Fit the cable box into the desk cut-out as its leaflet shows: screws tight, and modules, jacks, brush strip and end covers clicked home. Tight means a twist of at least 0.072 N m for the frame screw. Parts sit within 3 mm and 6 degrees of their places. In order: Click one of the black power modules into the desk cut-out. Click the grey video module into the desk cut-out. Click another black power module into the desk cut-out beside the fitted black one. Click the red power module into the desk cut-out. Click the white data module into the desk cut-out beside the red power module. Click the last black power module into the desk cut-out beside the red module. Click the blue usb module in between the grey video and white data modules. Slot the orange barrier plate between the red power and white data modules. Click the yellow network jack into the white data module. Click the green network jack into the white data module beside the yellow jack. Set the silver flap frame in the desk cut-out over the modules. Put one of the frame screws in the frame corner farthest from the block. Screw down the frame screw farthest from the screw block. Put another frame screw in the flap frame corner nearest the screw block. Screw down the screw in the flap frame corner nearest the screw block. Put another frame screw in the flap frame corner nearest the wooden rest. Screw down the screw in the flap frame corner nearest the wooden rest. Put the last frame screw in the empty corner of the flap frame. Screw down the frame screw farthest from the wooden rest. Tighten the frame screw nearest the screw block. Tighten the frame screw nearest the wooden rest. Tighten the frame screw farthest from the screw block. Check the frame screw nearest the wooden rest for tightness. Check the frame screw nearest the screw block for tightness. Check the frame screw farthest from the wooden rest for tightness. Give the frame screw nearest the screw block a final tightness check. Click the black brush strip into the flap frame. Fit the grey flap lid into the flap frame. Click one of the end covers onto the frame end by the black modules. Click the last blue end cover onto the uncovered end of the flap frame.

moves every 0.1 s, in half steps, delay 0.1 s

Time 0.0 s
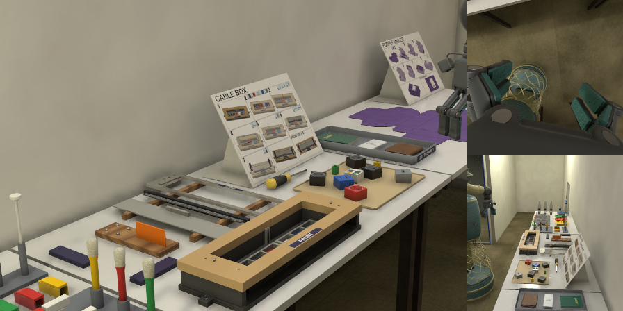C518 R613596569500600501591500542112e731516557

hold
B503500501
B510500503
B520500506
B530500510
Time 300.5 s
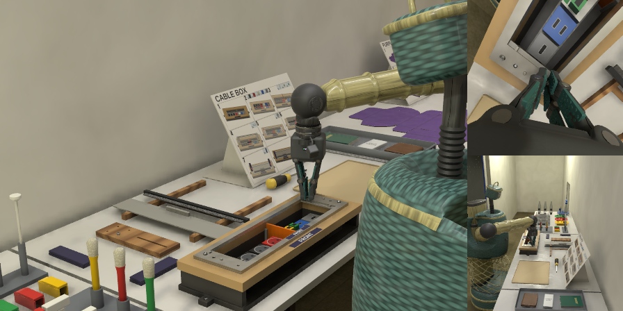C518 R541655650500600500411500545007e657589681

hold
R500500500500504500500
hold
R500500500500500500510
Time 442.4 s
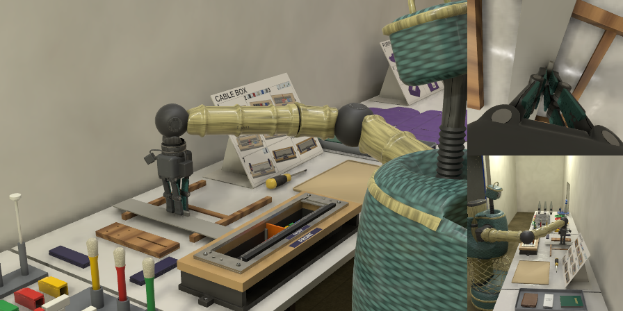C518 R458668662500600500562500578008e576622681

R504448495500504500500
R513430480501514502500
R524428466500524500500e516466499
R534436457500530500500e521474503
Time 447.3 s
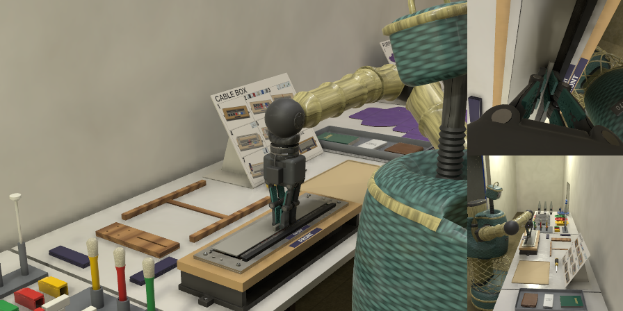C518 R523653602499600498579500439008e612593684

R499504498502500499500
hold
R496500498
hold
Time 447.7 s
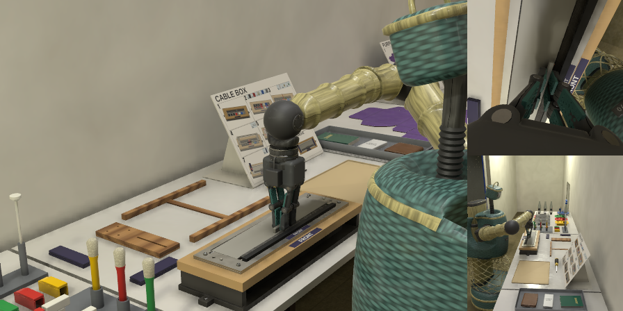C518 R523654602500600500579500439008e611593684

R499500498
hold
hold
R499498498502500499510
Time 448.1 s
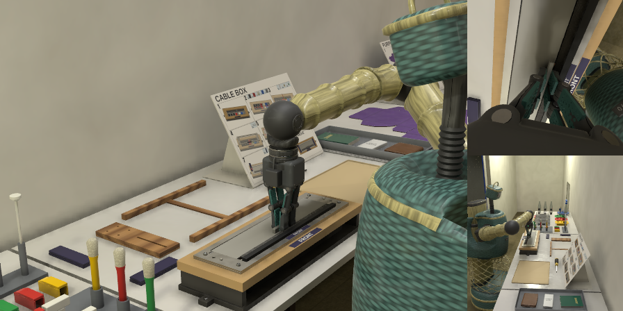C518 R523654602500600499579500439008e611593684

R498498501502500499507
hold
hold
hold
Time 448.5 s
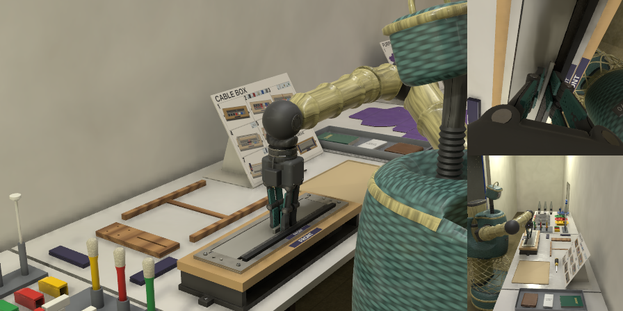C518 R522654602500600500579500439015e611593684

hold
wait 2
R494478499500502500500
R487460499500504500503
R467460497500512500500
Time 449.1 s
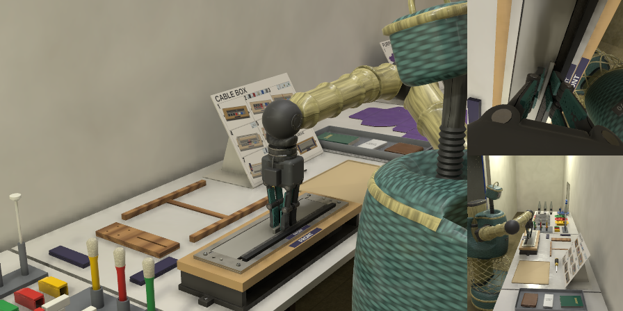C518 R522651602500600500578500438015e610590683

R444472497500520500507e459480483
R422488497500528500500e438486480
R408498497500534500503
R401504496501536502500
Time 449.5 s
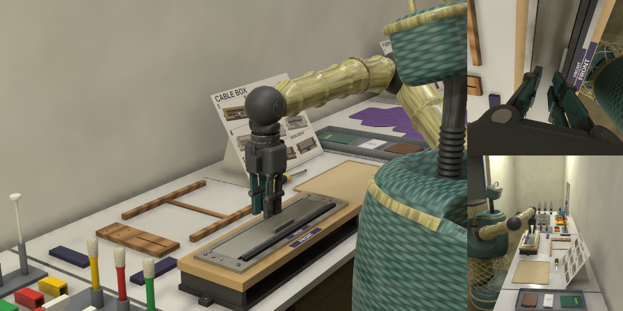C518 R508646601500600500567499425025e598586678

R401504496501536502504
R402504498501536502500
R400504499501536502504e427494466
R400506499501536502500e427500466
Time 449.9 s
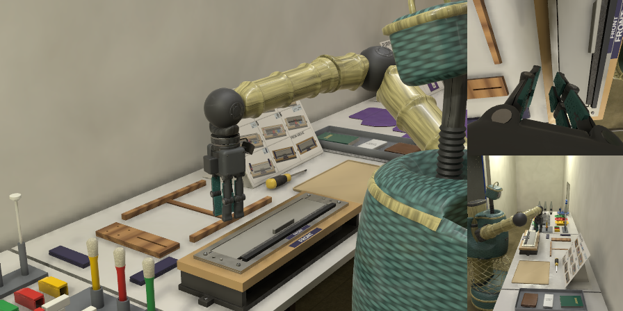C518 R489646600501600500547499412029e585583672

R400506502501536502503
R402506503501536502500
R401506504501536502504
R401508504501536502500
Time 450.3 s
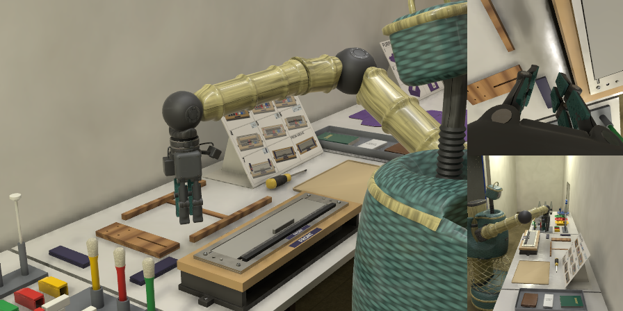C518 R464648600501600500517499402039e565583661

R400510506502536503504
R401510508502536503500
R402512510501536502504
R402514510501536502500
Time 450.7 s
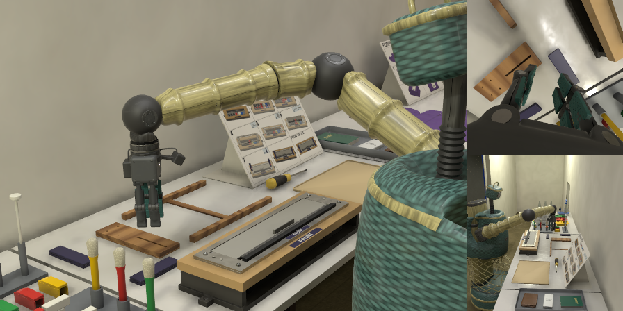C518 R445649601501600500493500400043e553584652

R402516510502536503503
R403518511502536503500
R403520514501536502504
R405520515501534502500
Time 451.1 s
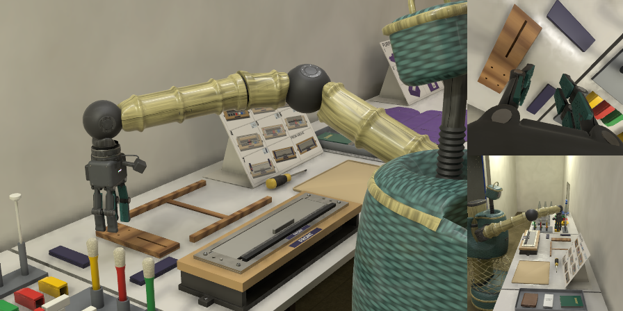C518 R421653604501600500463500407053e534592636

R413518512502532503500
R429522512502526503500
R444526509501520502500
R462536507501514502500
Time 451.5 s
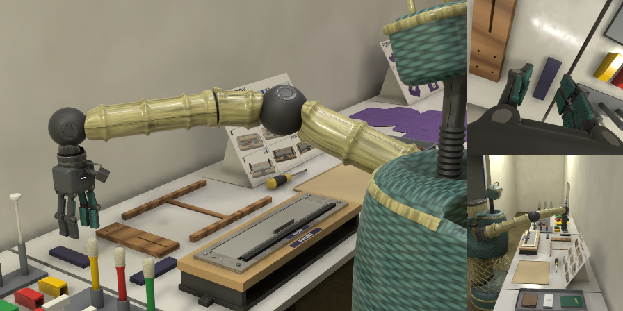C518 R403658606501600499444500417054e521601622

R479540504504508502503e483536492
R490534504501504502500e492536505
R496524500e495526508
R499512498e500512507
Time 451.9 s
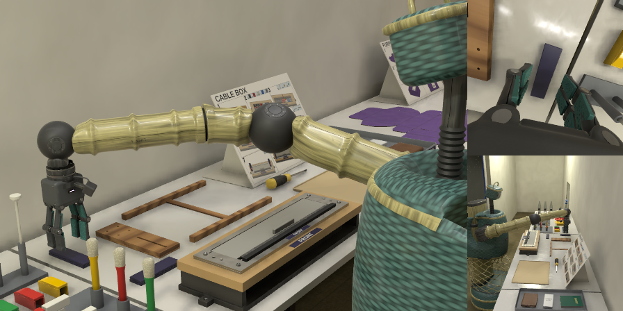C518 R399665607500600499439500421057e518609622

hold
hold
hold
hold
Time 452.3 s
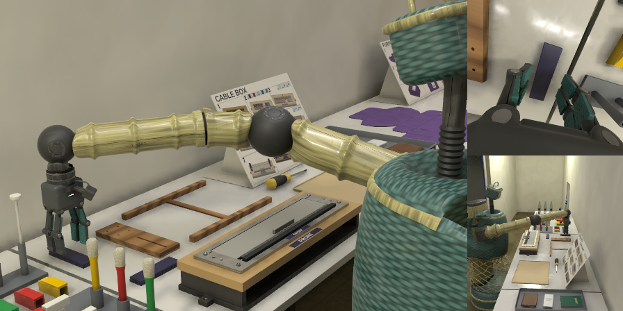C518 R399666607500600500439500421057e518609622

hold
R504516502
R507530503502502499500
R506530501
R503520501
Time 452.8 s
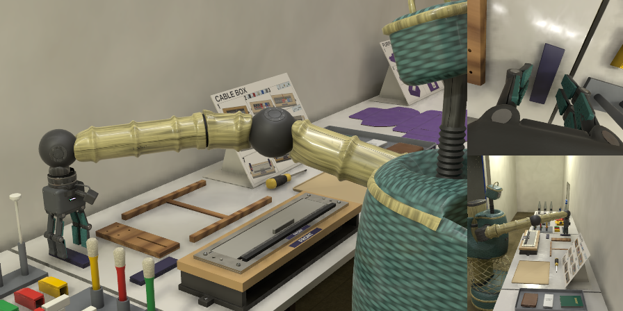C518 R400671607500600500438501421057e519610624

R500510500
R500506500
R500502500
hold
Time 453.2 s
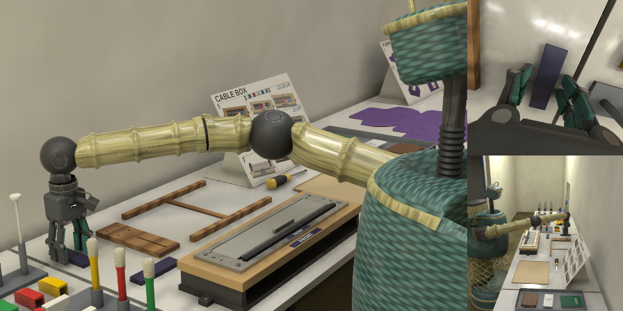C518 R400673607500600500438501421057e519611624

R500498500500500500460
R500500500500500500460
R500500500500500500460
R500500500500500500490
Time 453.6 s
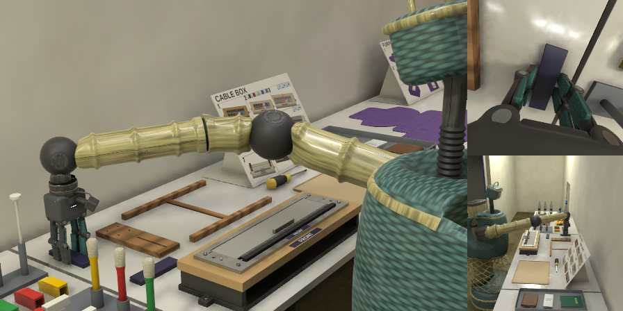C518 R400673607500600500438500421036e519611624

R502500499500500500490
R502500499500500500490
R500500500
hold
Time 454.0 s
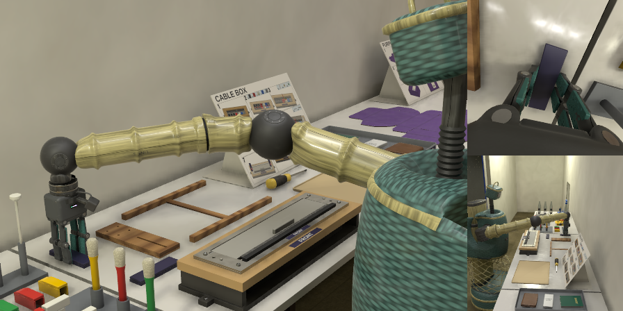C518 R400673607500600500438501421035e519611624

hold
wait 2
R502474499
R505448497
R523434488
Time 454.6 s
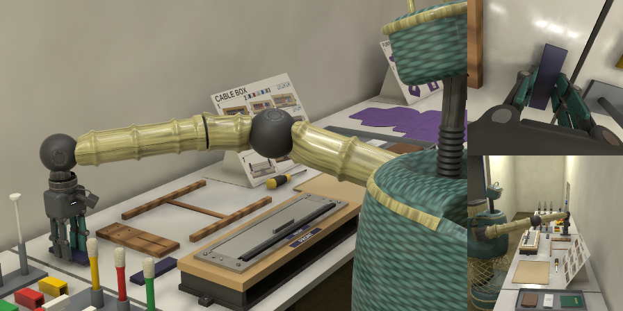C518 R400667607500600500438500421035e519608624

R547436477
R571448467
R588466456
R596476449
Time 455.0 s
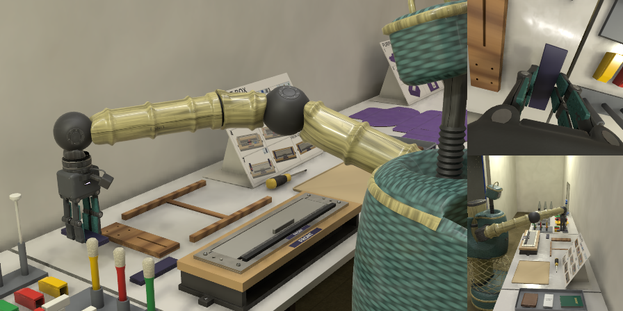C518 R415656600499600501438501421035e530596634

R597478448
R598478450
R597480451
R598480450
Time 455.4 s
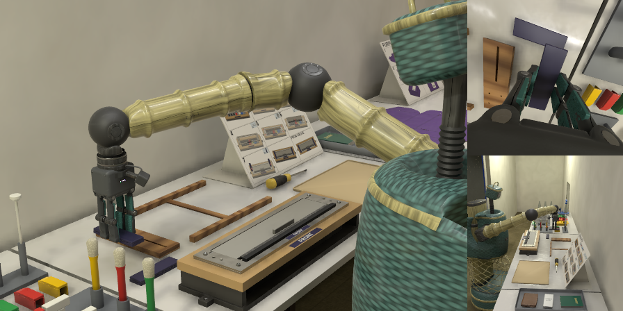C518 R436652589499600501438500421035e543585643

R597478448
R596478449
R598480450
R598480450
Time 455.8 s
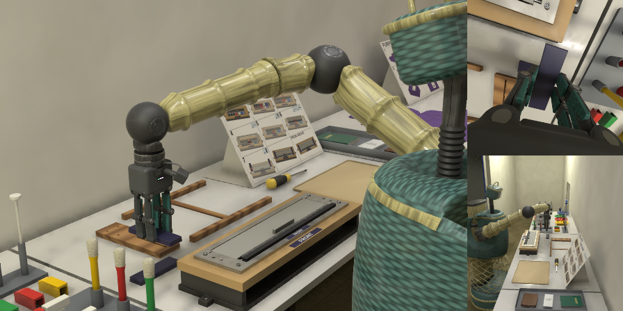C518 R455648580499600501438500421035e552578647

R597478451
R592480451
R587482454e539476509
R573494461e529486508
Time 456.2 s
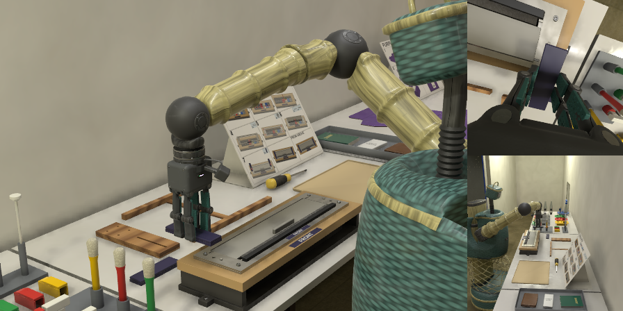C518 R478643568499600501438500421035e564569650

R556506472e519492507
R537524479
R522536486
R510534494
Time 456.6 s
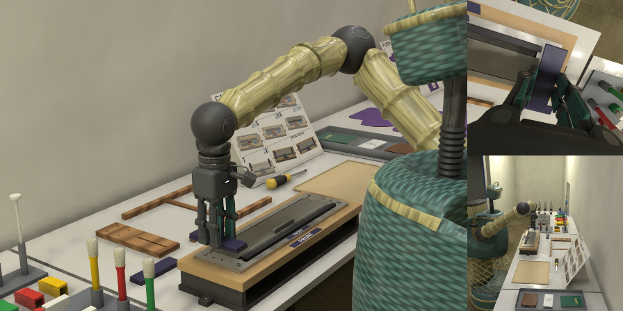C518 R487646564500600501438500421035e567568651

R503524498
R502512499
hold
hold
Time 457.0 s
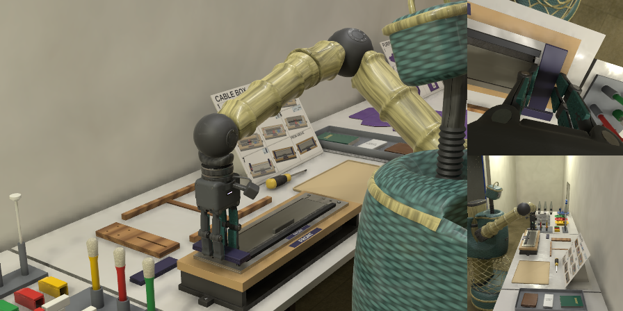C518 R488651563500600500438500421035e566569651

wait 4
R500504500
R499510498
R499512498
R500510500
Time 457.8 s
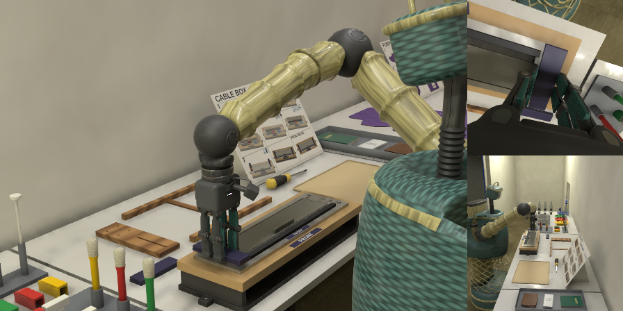C518 R487652563500600500438500421035e565570651

R500510500
R500510500
R500512500
R500512500
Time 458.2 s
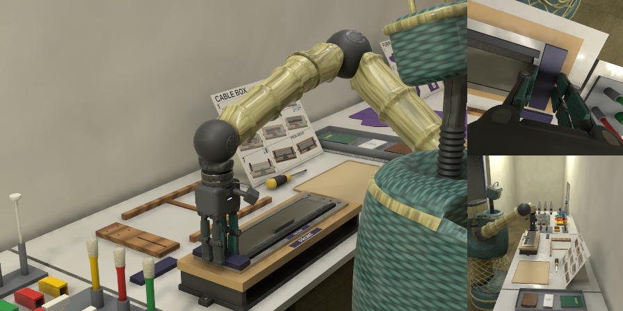C518 R487654563500600500438500421035e565570652

R500518500500498500500
R498522501
hold
hold
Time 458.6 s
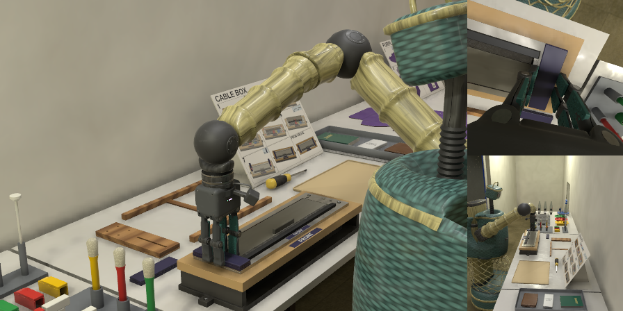C518 R488654563500600500438500421035e564570651

R498512501
R498502501
R498498501
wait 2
R498498501500498500513
R498496501
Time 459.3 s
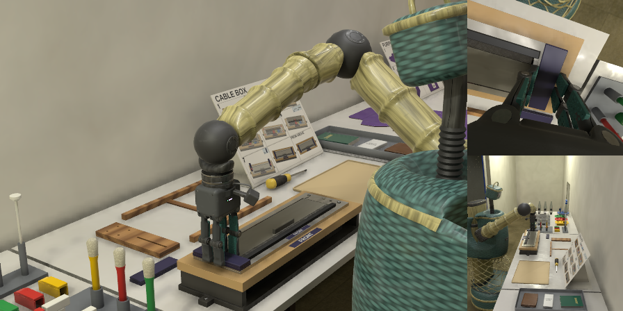C518 R487654563500600500438500421035e565570651

hold
hold
hold
hold
hold
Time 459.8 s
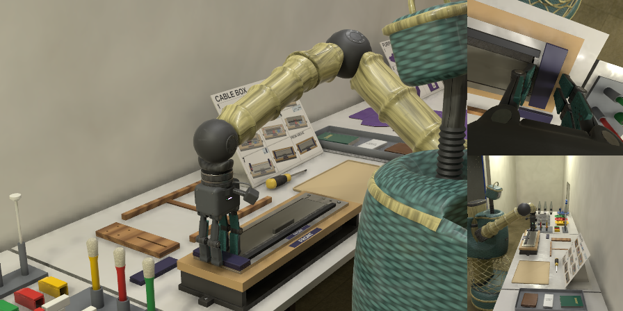C518 R487654563500600500439500421048e565570651

R498478501498498501500
R493456504498492501500
R481454512500478500500
R468464520500462500503e489524512
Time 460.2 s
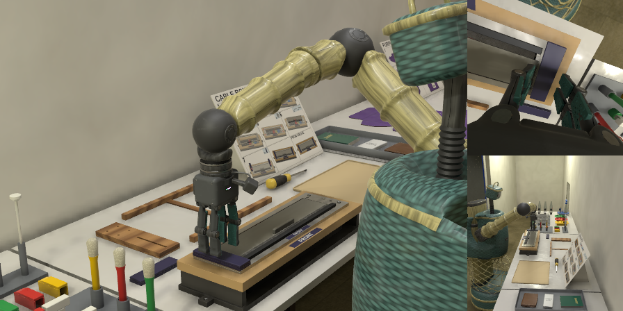C518 R485646564500600500446500416048e566569652

R451486531500442500500e477548519
R440508540500426500504e465564520
R435518543500420500500e464568518
R433520544500420500500e465566515
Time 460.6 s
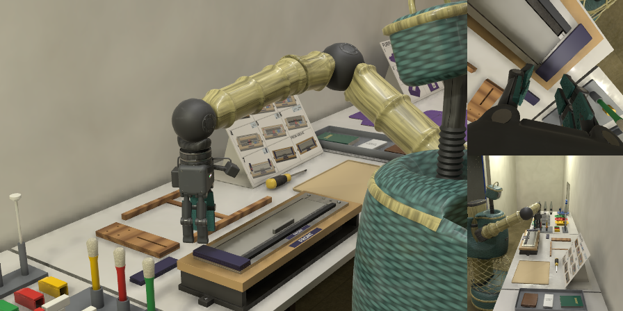C518 R473646573500600500495500400053e560582656

R433520544501418502500
R432520543501420502500
R439524538500426500500
R449528535500436500503
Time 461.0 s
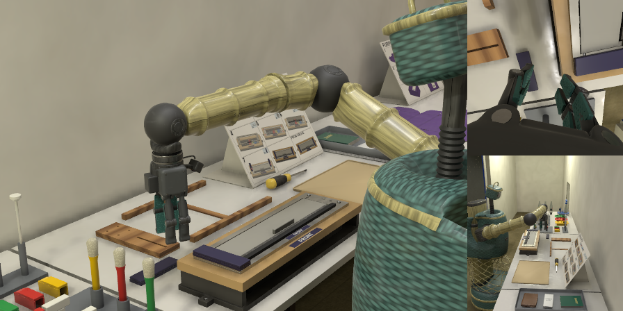C518 R460649581501600500547500412053e554592658

R459538528499448503500
R468550520499460503500
R480556513501474502500
R490552506501486502500
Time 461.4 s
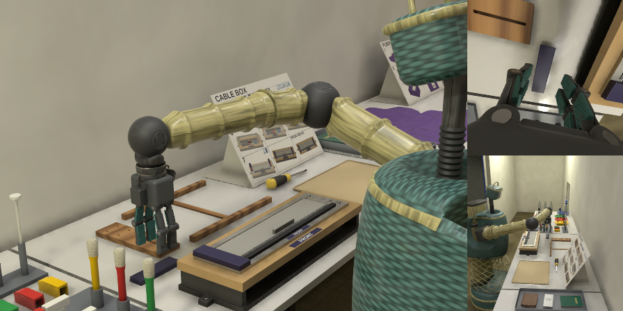C518 R452659587500600499575499434056e549603658

R497536502
R498524501
R500512500
hold
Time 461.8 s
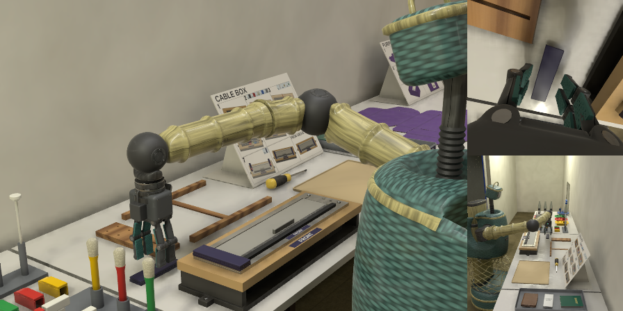C518 R451667587500600500578500437056e548607659

hold
hold
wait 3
R499512498e496514500
R499526498
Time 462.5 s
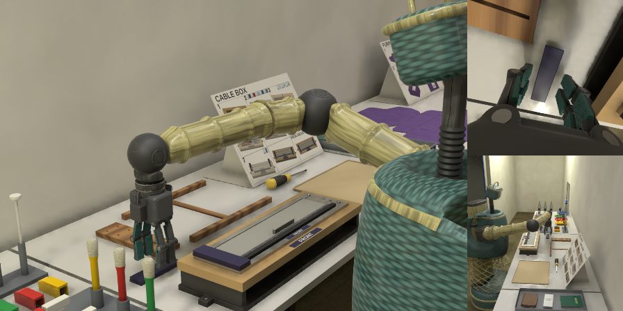C518 R451667587499600500578500437056e548608659

R501528497
R502520499
R500512500
R498508501
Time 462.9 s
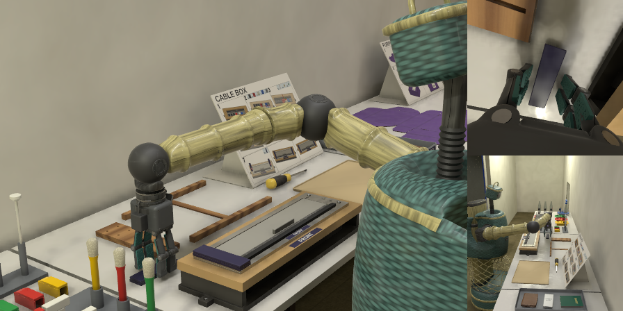C518 R451672587500600500578500437056e547611660

hold
hold
R500500500500500500460
R500500500500500500460
R500500500500500500460
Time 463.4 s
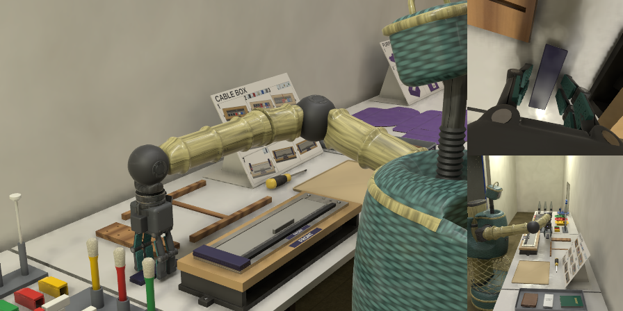C518 R450673587500600500578500437053e547611660

R500498500500500500460
R500500500500500500490
R500500500500500500490
R500500500500500500490
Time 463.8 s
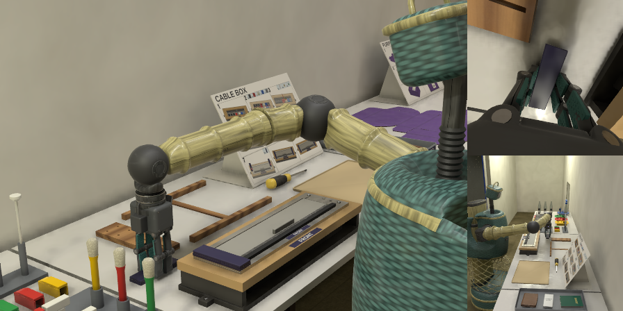C518 R450673587500600500578500437035e547611660

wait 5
R502476499
R504452502502502499500
R516434511502508499500
R533432522500516500500
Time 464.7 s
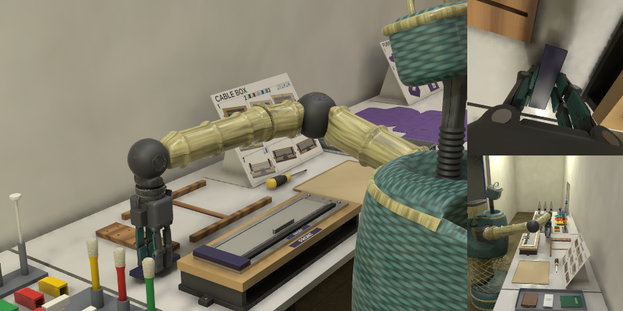C518 R451666588500600500577500436035e549606660

R551442536500524500500
R568456547499532498500e569474542
R573466551499536498500e575480545
R574470553499536498500e581478541
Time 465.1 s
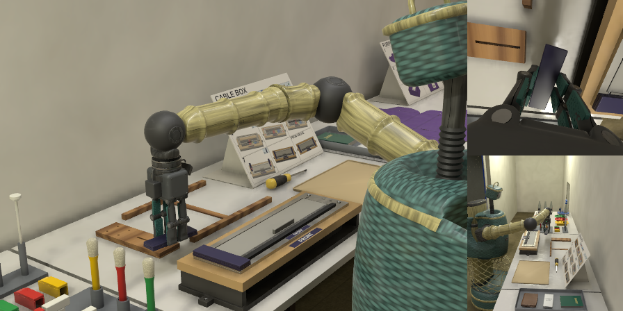C518 R463654596499600500562500422035e564599668

R574470553502536499500e583476538
R575470552502536499500
R576474549499536498500
R578480545499536498500
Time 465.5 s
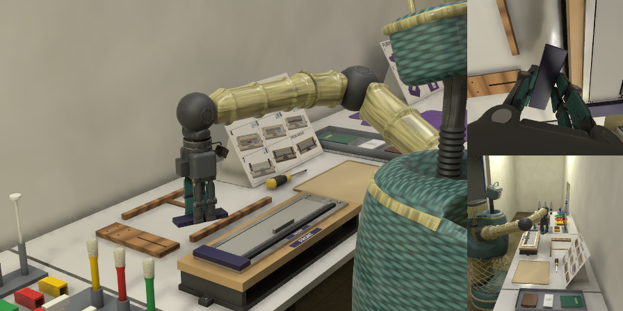C518 R478648607499600501542501409035e578595674

R582484543501536497500e588488527
R585490541501536497500
R587496537499536498500
R590498533499536498500
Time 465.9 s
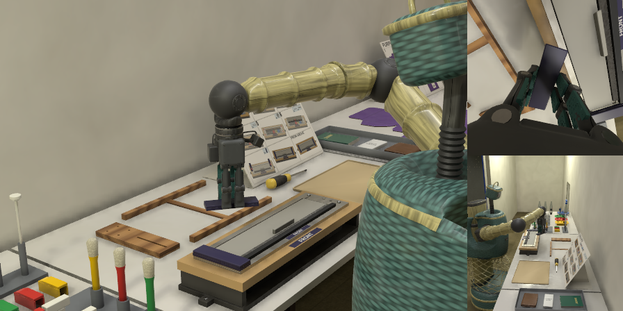C518 R498645618499600500512500401035e603592682

R588500534502536499500e596500517
R587500537502536499500
R587500540499536498500
R585500541499536498500
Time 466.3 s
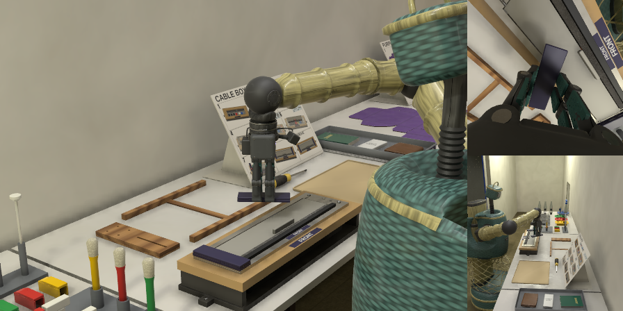C518 R517645626499600500484500401035e626592685

R584500544501534497500e601510503
R583498545501534497500e602516500
R580498544500534500500e600516494
R576498542500534500500e593518491
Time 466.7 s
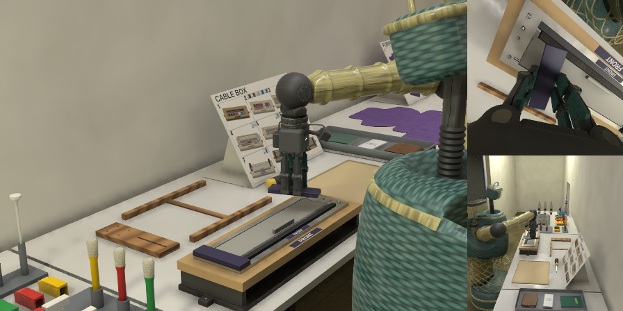C518 R536645636499600500459500409035e649595685

R564500533501528497500
R549506526501522497500
R533516519502514499500
R522526512500508500500
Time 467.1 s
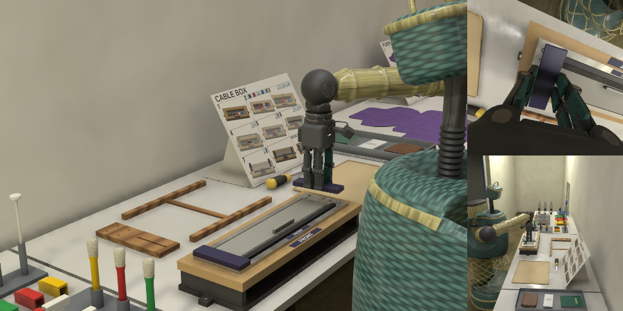C518 R549646643500600500441500419035e663598683

R510526505499506498500
R503520501
hold
hold
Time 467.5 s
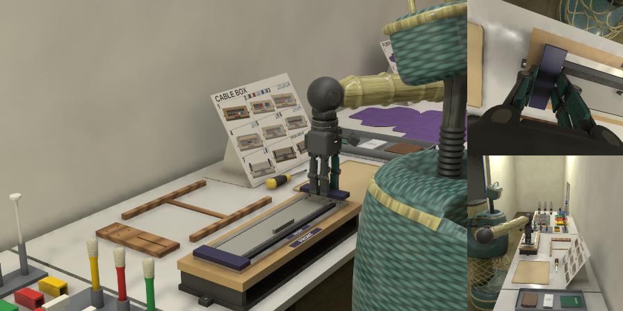C518 R551651644500600500439500421035e665600683

R500500500
hold
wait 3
R499504503
R499508506
